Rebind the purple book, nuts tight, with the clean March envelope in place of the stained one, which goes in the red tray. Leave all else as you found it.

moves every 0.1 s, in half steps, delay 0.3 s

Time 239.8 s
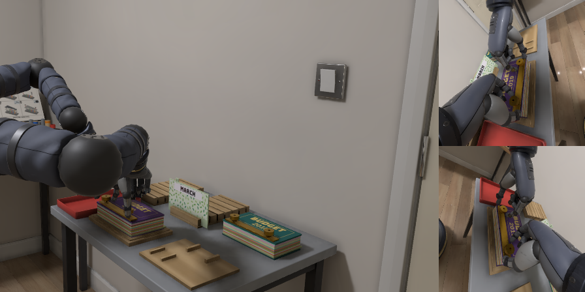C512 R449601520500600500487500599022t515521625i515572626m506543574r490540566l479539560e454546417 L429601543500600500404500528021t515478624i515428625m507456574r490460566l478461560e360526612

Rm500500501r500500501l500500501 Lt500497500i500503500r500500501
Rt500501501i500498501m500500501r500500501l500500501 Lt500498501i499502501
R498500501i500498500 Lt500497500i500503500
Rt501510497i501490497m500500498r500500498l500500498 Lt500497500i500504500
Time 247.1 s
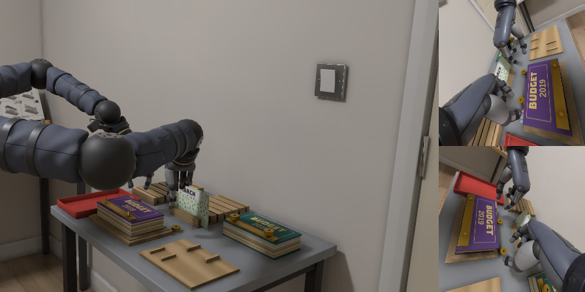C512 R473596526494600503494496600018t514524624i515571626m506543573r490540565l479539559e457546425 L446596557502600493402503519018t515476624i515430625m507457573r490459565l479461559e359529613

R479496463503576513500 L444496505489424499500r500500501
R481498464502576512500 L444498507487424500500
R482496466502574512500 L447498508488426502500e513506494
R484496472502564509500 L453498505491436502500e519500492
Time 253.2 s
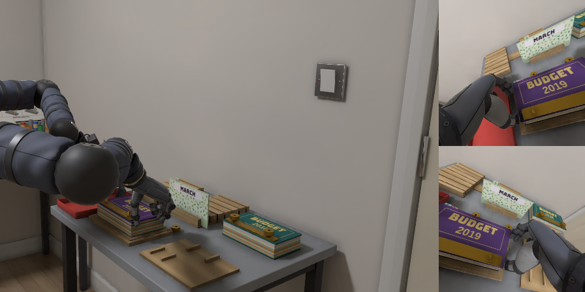C512 R462606518489598517584500554049t511515624i522580626m506579625r490540566l478539560e453549415 L429606556515598487435500424050t511485624i522420625m506421625r490460566l478461560e365542611

Rt510498500i504500500
Rt511498500i504499500 Lt511501500i503502500
R489496509 L505494491
R488486510t511498500i504499500 L505484491t512501501
R488476510t511497500e504482505 L507474489t512501501i503502500
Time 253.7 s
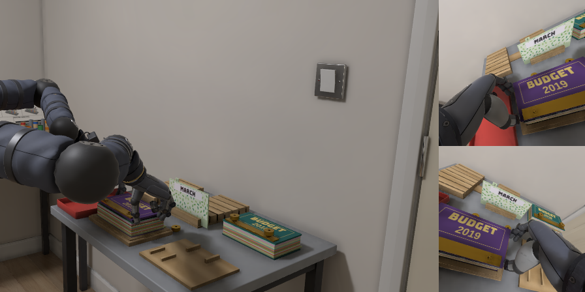C512 R462605517489598517584500554050t512515624i523579626m506579625r490540566l478539560e453548415 L429605556515598488435501424050t512485624i523420625m506421625r490460566l478461560e365541611

R488470510t512497500 L507468489t512501501
R488470510 L507470489t513501501
Ri503500499 L507480489i503502500e506486495
R486494509t513498500 L507490489t514500500e508490494
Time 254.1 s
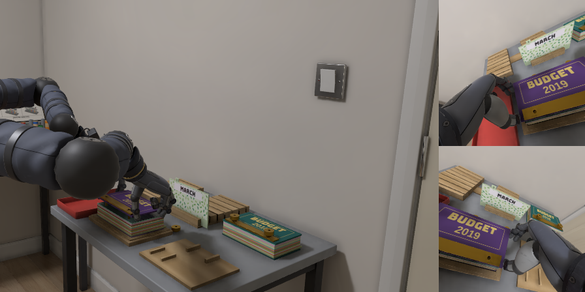C512 R462601517490598517584500554050t513515624i524579626m506579625r490540566l478539560e454545415 L429601556515598488435500424050t512486624i523420625m506421625r490460566l478461560e364539611

R486498509 Li503502500
hold
Rt513497500 Lt514500500
R487498513i503500501 L507496489t515500500
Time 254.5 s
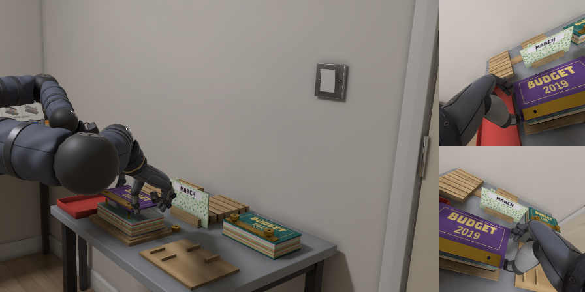C512 R462598517490598517584500554050t514515624i524579625m506579625r490540566l478539560e453544415 L429599556515598488435501424050t513486624i524421625m506421625r490460566l478461560e364537611

R491490530t514497500 L512488508
R498480554 L518478532
R502470581 L524468558
R509460602500498503500t514497500 L529460580t515500499
R510458613 L533456590497502500500e447474523
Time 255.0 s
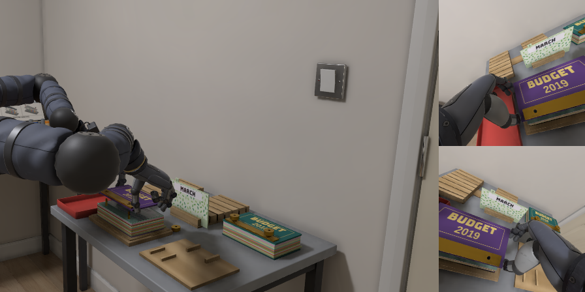C512 R463598518489598517584500554050t514515624i524579625m506579625r490540566l478539560e454544416 L429598557515598488435500424050t514486624i524421625m506421625r490460566l478461560e363537612

R510458616t515497500 L532458593t516501499e453478518
R510468616t515497501 L532466593e456486516
R510478619i502499501e499490615 L532476595497502497500i501501500
R508492623i502500500e490496617 L532490598
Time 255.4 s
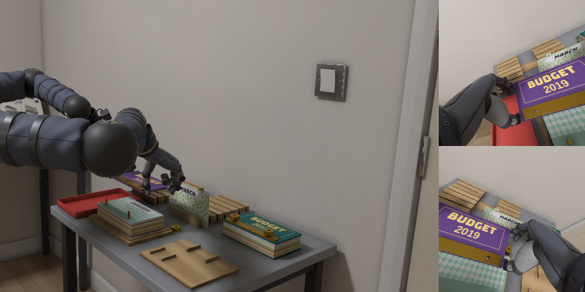C512 R468590539489598516584501554050t514514624i524579625m506579625r490540566l478539560e459541439 L434590578514598487435499424050t514486624i524421625m506421625r490460566l478461560e349532618

R509498624i501500500e482500619 L532498598t516500500
R507508624e472508617 L529508598
R507510621e463508621 L531508597
R505526607 L529524582t516500500
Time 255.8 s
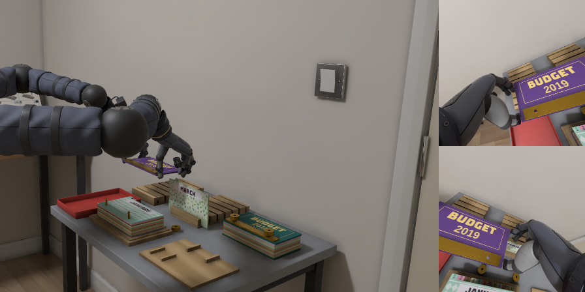C512 R473587561488598515584502554050t515514625i524579626m506579625r490540566l478539560e457539462 L439587601514598486435499424050t515486624i524421625m506421625r490460566l478461560e341532621

R503542588t515498499 L528544562i501501500
R499562558 L524562532
R494574531 L519572505t516500500
R493572514 L515570487e523528494
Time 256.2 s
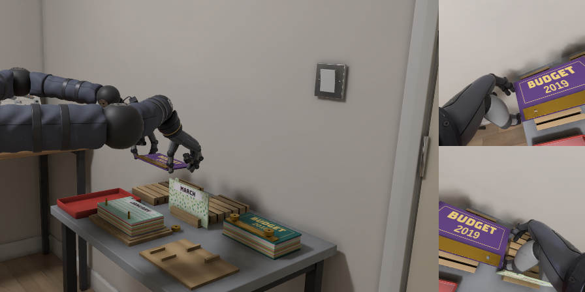C512 R477590581488598515584502554050t515514625i524579626m506579625r490540566l478539560e452541479 L443590620514598486434499425050t515486624i524421625m506421625r490460566l478461560e340535621

R489564509 L513564481i500501500e521522493
R486548509 L512546483
R485532510 L510530484
R486514511i501500499 L510514484
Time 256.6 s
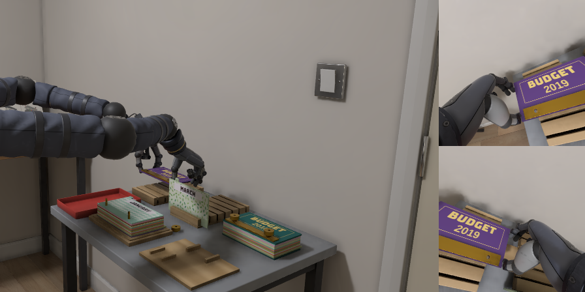C512 R480605587488598515584502554050t515514624i524579626m506579625r490540566l478539560e447550487 L445605626514598486434499425050t515486624i524421625m506421625r490460566l478461560e343541621

R486506511i500500499 L509504485
R493502504 L502500493
R501502494 L495500504
R507502486 L489502512
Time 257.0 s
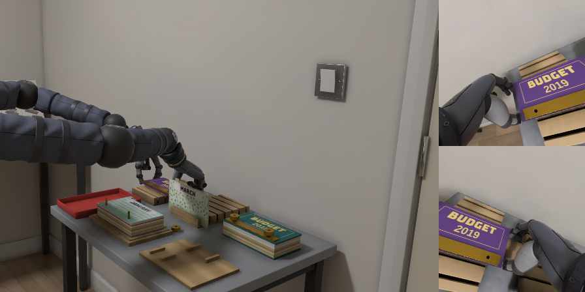C512 R480613586489598516584501554050t515514624i524579625m506579625r490540566l478539560e446554487 L446613626514598487434499425050t515486624i524421625m506421625r490460566l478461560e344544620

R510502484t509498500i500500501 L486502514t510500500i500499500
R508500488t505499500 L489500509t505500500i499499500
Lt502501500
Rt492501500 L498500501t499501500
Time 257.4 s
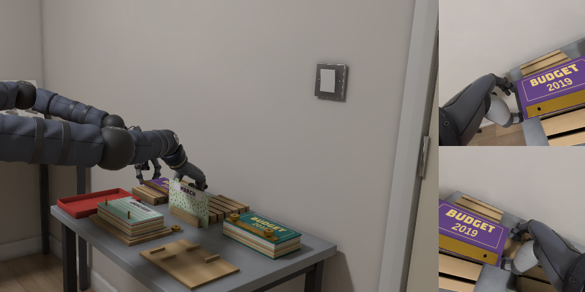C512 R481613585488598516584501555051t523513624i524579625m506579625r490540566l478539560e447555485 L444613628515598486434499425049t524485625i524422625m506421625r490460566l478461560e342545621

R502500499t489502500 Lt489500500
Rt489502500 Lt487500500
hold
R502488499e503486503 L500488500t495500500
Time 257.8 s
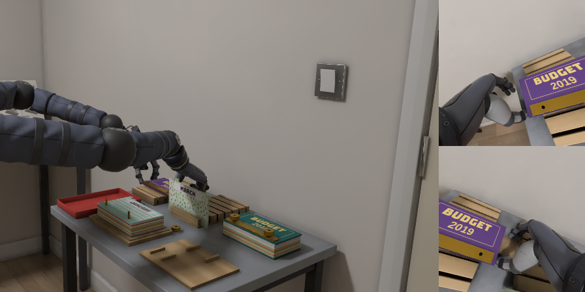C512 R482613583488598517584501555052t523513624i524579626m506579625r490540566l478539560e448555483 L443613629515598486434499425050t528486625i523421625m506421625r490460566l478461560e341545621

R502462499 L498462501
R502432499 L498432501
R500412497 L497408500
R500402490t500502500i499498500 L496400493t500497500i500501500m500501500e488456502
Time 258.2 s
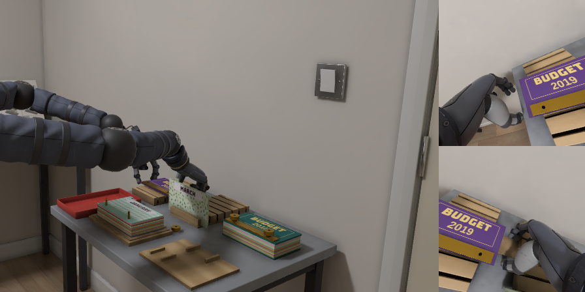C512 R482611583488598517584501555050t515514624i524579626m506579625r490540566l478539560e449552483 L443611629515598486434499425050t515486625i523421625m506421625r490460566l478461560e340543621

R495412475t501516498i499492499m500493499r500500498l501500498e518450472 L492412478t501486498i500507500m500507499r500500498l501500499
R489432455t500503500i500498500m500499501r500500499l501500500 L487436453t500496499i500502500m500502499r500501500l501500500
R483464426t500498500i500501500m500499501r500500501 L482464424t500502500m501500500r500500501
R478490404r500500501 L478488404m500498501r500500501
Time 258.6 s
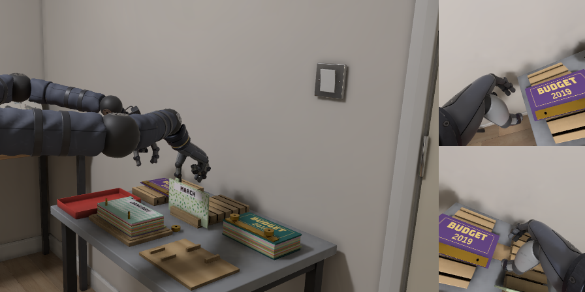C512 R482593582488598517584501555048t515515624i524578626m506579625r490540566l478539560e451543479 L442593628515598486434499425048t515484625i523421625m506421625r490460566l478461559e337535622

R476498398 L479498396
R473500398 L477500394
R473502398e511496397 L476502395500500500500
R473502398e504494398 L474502397
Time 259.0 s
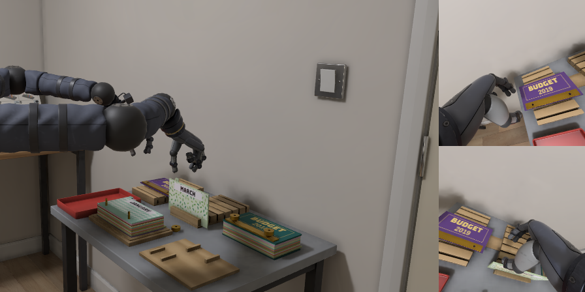C512 R478586565489598517584500554045t515517624i524577625m506577626r490540566l479539560e458540459 L438586612515598486434500425045t515483624i523423625m506423625r490460566l479461559e336533622

R474500397e497496399 L474500397e535490489
R474502397e493502397 L476498395e547490485
R474502397500500500500e484500396 L477498397e551492484
R474508402 L477506400e557496479
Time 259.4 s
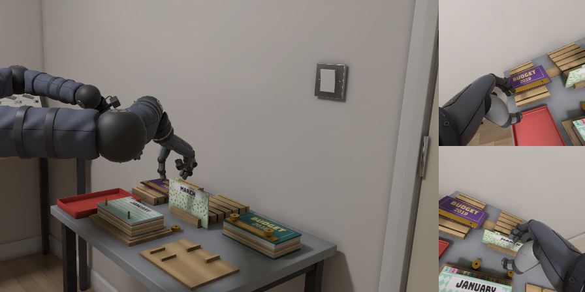C512 R473586546489598517584500554046t515516624i523577625m506577626r490540566l479539560e459539443 L433586592516598487435500424045t515483624i523423625m506423626r490460566l479461559e340532621

R477518413 L479518408e562500472
R482536432 L484534427500500500500
R491562461 L491560458
R496578485 L496578485
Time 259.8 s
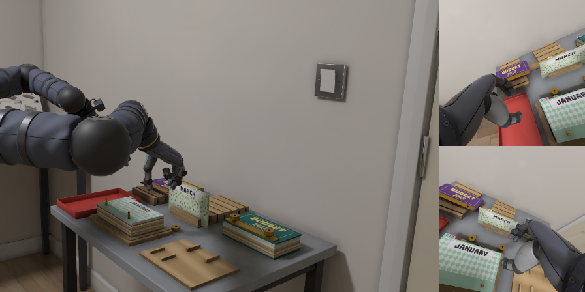C512 R467587522489598518584499554046t515516624i523577625m506577626r490540566l479539560e454540417 L428587567516598487435500424045t515483624i523423625m506423626r490460566l479461559e354531616

R500578500 L499580498e513544494
R497564505t500498500i500502500m500502500e502518506 L503566497t500502500i500498500m500498500e512534493
R490538510e504512515 L508538488e519522492
R489514512 L511514485t500502500
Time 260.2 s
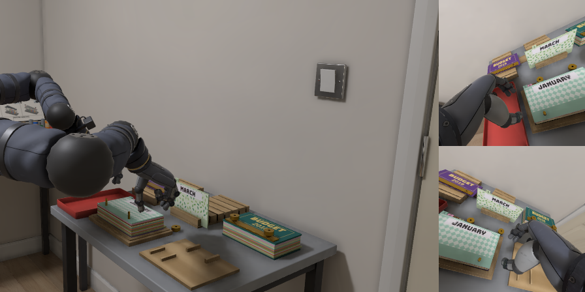C512 R465600515489598517584500554046t515516624i523577625m506577626r490540566l479539560e452547412 L426600559516598487435500424045t515483624i523423625m506423626r490460566l479461559e360539614

R492502509
L502500499
hold
hold
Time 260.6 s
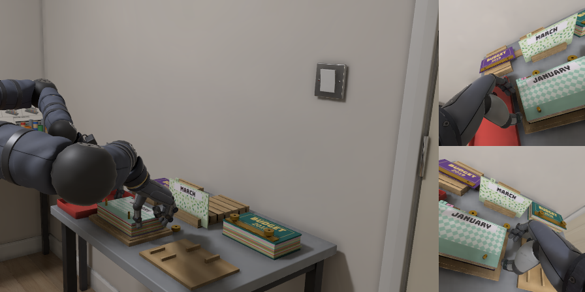C512 R463607517488598517584500554049t515515624i524579625m506579626r490540566l479539560e453549414 L428607557516598487435500424049t515485624i523421625m506421626r490460566l479461559e363542612

hold
R497500505 L506500495500498500500
R493500511500498500500 L512500493
hold
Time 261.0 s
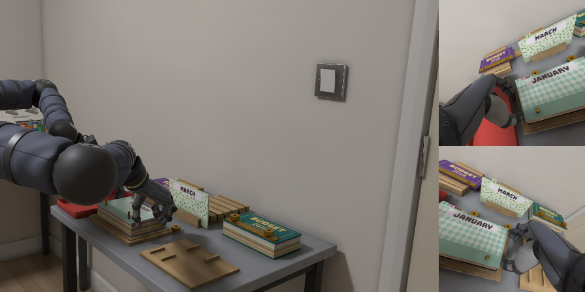C512 R463607517489598517584500554049t515515624i524579625m506579626r490540566l479539560e453549415 L428607557516598487435500424049t515485624i523421625m506421626r490460566l479461559e363542612

R498500504 L503498497
R497498503 L502496499
R497494503 L502494499t502500500i501499500
R497490503 L503490497t503500500
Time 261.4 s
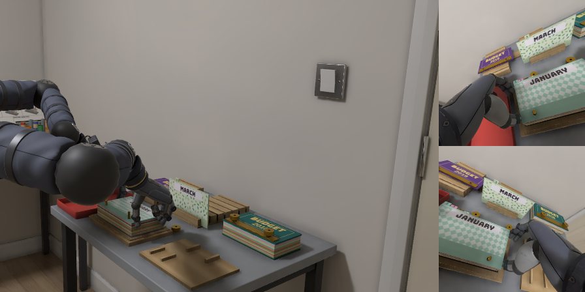C512 R462607518488598517583500555049t514515624i523579625m506579626r490540566l479539560e453549416 L429607556516598487435500424049t513486624i523421625m506421626r490460566l479461559e364542611

R494486505t503499501i501500500 L503486495500500500500
R492484506 L505482493
R492482506 L505480493t504501500
R492488506 Lt505501500
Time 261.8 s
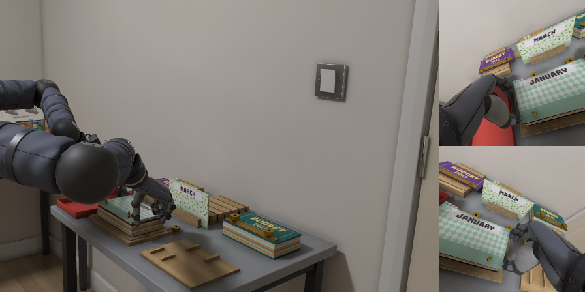C512 R462606518489598517584500555049t513515624i523579625m506579626r490540566l479539560e453548416 L429606556516598487435500424049t513485624i524421625m506421626r490460566l479461559e364542611

Rt505499500 L503494495t506501500
Ri502501500 Lt507502501
Rt506499500
R492498506 L503496495t508502501
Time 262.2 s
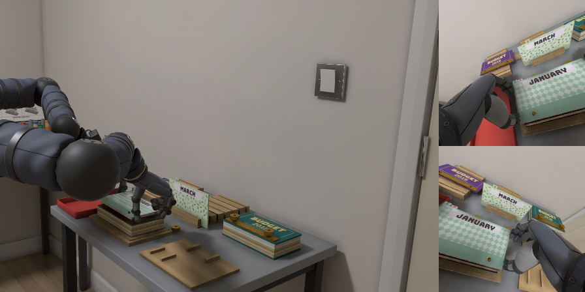C512 R462603518489598517584500555050t512514625i523579625m506579626r490540566l479539560e454547416 L430603556515598487436500424049t512485624i523420625m506421626r490460566l479461559e365540611

R492490506t507499500i502500500 L503488495i502500500
R492482506 L503482495t508501500
R492478506t508499500i502500500 L503478495t509501500
R492478506 L503478495e502484499
R491486505t509498500i502500500 L505484493e505484496
Re501496502 Lt509502500
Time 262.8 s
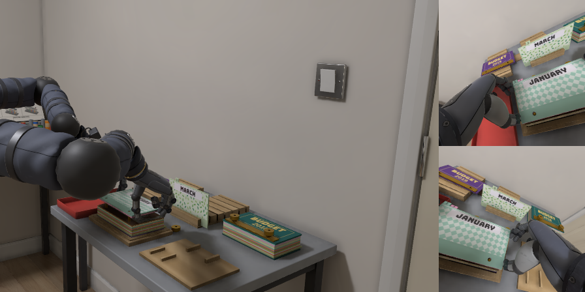C512 R462601518489598517584500555050t513515624i523580625m506579626r490540566l479539560e454546416 L429601556515598487435500424050t513486624i523421625m506421626r490460566l479461559e364539611

R492498506i502499500
Rt509498501 Lt510502500
L503498495
Rt510498500 Lt510501501
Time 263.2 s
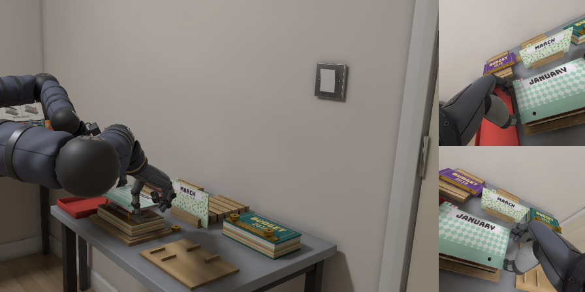C512 R462599518489598517584500555050t513515624i524580625m506579626r490540566l479539560e454545416 L430599556515598487435500424050t513486624i524421625m506421626r490460566l479461559e365536611

Rt510498500 L505496493
R500490497 L514488486t511501501
R513480487 L528478474
R537482467t510498500 L551480452
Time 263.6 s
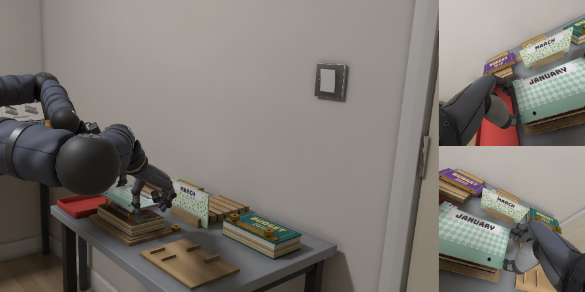C512 R462599518489598517584500555050t514515624i524579625m506579626r490540566l479539560e454545416 L429599556515598487435500424050t514486624i524421625m506421626r490460566l479461559e364536611

R560494448 L573492432i502501501
R574502436 L587500420t512501500e582506427
R578504431t511498501 L592500419497500500500e577504421
R576502432501500502500e476492458 L590500418i501500500e572506415
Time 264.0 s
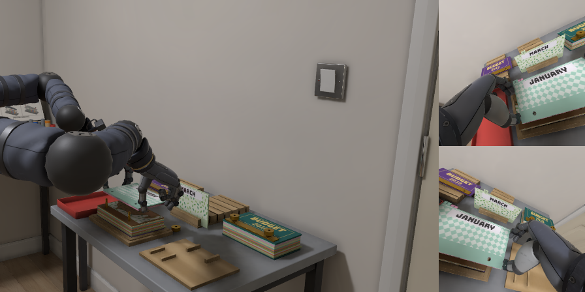C512 R471596511489598517584500555050t514514624i524579625m506579626r490540566l479539560e450544408 L438596548515598487435500424050t514486625i524421625m506421626r490460566l479461559e374536604

R576502435 L590500418t512501499e567508408
R579500435i501499500 L592498416
R577504434501500502500 L592500416497502497500e553536401
R577504434 L591500415e545554398
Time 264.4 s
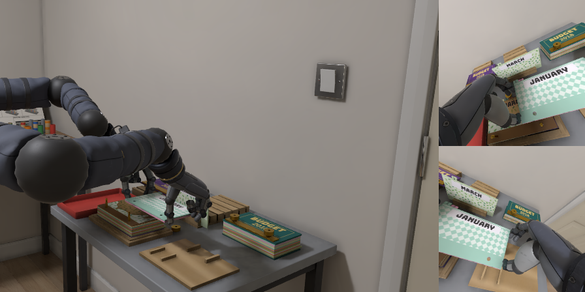C512 R489596495489598517584501555050t515514625i524579625m506579626r490540566l479539560e445542398 L457597533514598487435499424049t514486625i524421626m506421626r490460566l479461559e389537587

R577506436 L587504417i500500499e541550386
R563524448t510498500 L574522429499500498500e527534397
R543548464 L556546446
R521564485 L534562466e504548442
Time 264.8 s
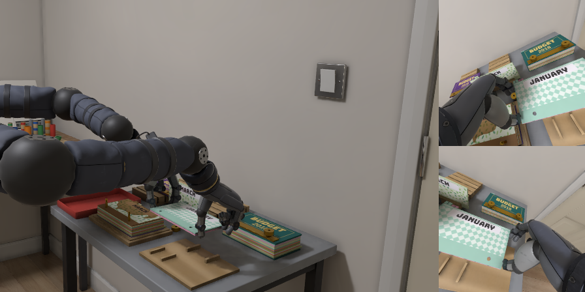C512 R505597481488598516584501555050t515514625i524579625m506579626r490540566l479539560e443542395 L473597519514598486435499424050t514486624i524421626m506421626r490460566l479461559e396543572

R504568502 L514564483t513501500e496552470
R492556509i501499501 L504552492i500499500
R490536510 L501532492t513501501
R492518509t510498499 L502516490
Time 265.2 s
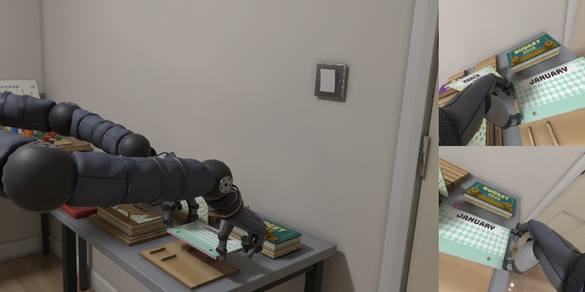C512 R515607472488598517584501555050t515514625i524579625m506579626r490540566l479539560e443544396 L482608511513598487434499425050t514486624i524421625m506421626r490460566l479461559e400552555

R494510508i501499500 L502508490
R505506496 L491502505t514500500i501499501
R516506482i501499499 L478502521
R516504482i500500499 L481504521
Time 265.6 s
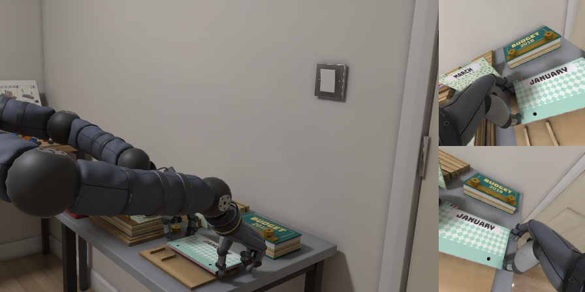C512 R515614472488598517584501555050t515515624i524579626m506579626r490540566l479539560e444547397 L482614511514598486434499425050t514486625i523421625m506421626r490460566l479461559e399557553

R508502491t501500501 L490502510t501500500i500501500
Rt493501501i499501500 Lt491499500
Rt491502500 Lt488499500
R500498500 L500498500
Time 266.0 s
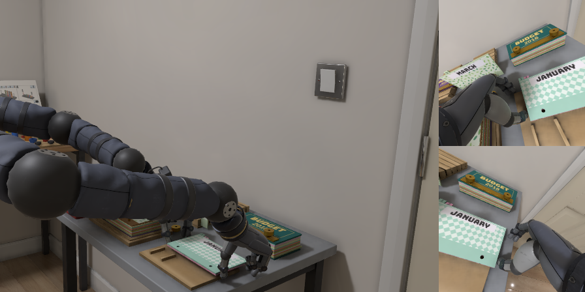C512 R517615469488598517584501555051t524512624i525579625m506579626r490540566l479539560e444548398 L479615514515598486434499425051t527487625i524420626m506421626r490460566l479461559e398559559

R500474500t497501500 L498476501
R500442500t499502500i500498500m500497500 L497446503t498502500i499498500m500497500
R498420510499500498500t499511500i500489500m500489500 L489422509t499511500i499490500m500489500
R492412525t500512500i500488500m500487500 L477416516501502502500t500519500i500481500m500481500e500452534
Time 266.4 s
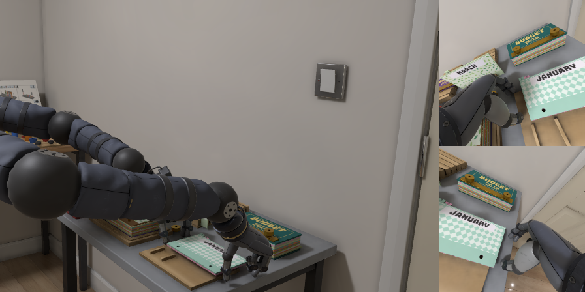C512 R518613469488598517584501555050t516514624i524579625m506579626r490540566l479539560e444547397 L479613514515598486435499424050t516486625i524421626m506421626r490460566l479461559e398558559

R480432558496498498500t500511500i500488500m500488500 L456434534505506503500t500524498i500480499m500476499
R472458588495496494500t500505500i500495500m500494500e524478532 L431460549508510506500i500487499m500483499
R466476606494494492500t500503500i500496500e528482544 L419480559509510508500i500492498
R464480607494494492500t500503500 L413486561509510508500i500496499m500498500
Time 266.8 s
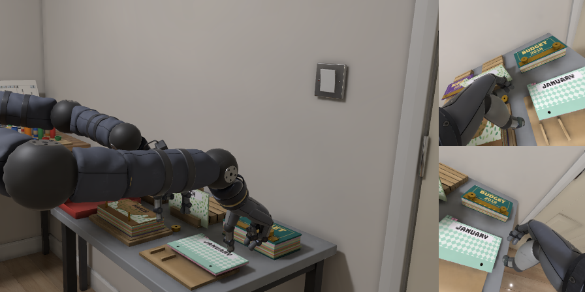C512 R517598473489598516584500555029t515524624i524569625m506568626r490540566l479539560e444544396 L476598516514598487434499425079t515500625i524406626m506406626r490460566l479461559e398551563

R463484606492494494500t501508498i499495499m500495498r500500499l500500499 L413490558509510508500
R463482606494494492500t500501500i500499500m500500499r499500500l500499500 L418494555509510508500e458490568
R461482607495494494500t499500500m500501500r499500500 L436516542506508508500e467496548
R463482606495494494500t499498501r500500501 L459542529505504506500
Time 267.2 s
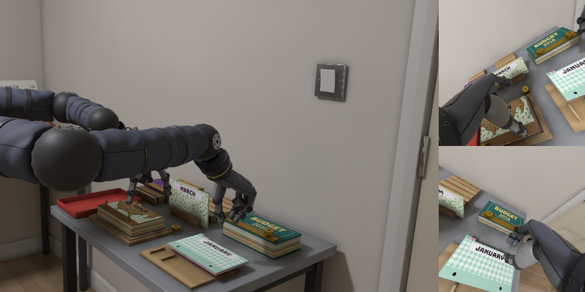C512 R509592497494599510581499559017t516530624i524563625m506563625r490540566l479539560e451540409 L456593530508599493428501431096t515512623i524394624m506394625r490460566l479461559e390547584

R464482605494494492500i500501500 L482558512503502503500
R466482603494496492500l500501500 L495554504
R465484602495496494500 L500536500
R467486595495494494500e509486586 L500514500
